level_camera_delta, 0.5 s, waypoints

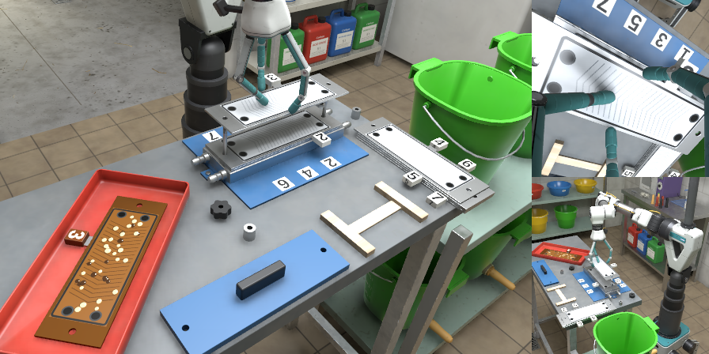R 41 463 795, 13 99 10, 79 -16 58, 59, tips 0 -14 193, 46 10 199, -46 12 199. Base. Camera 587, 4 63 77, 100 -7 0

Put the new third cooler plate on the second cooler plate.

R501515501500500500485t500500500i461493492m539493492 B500500500
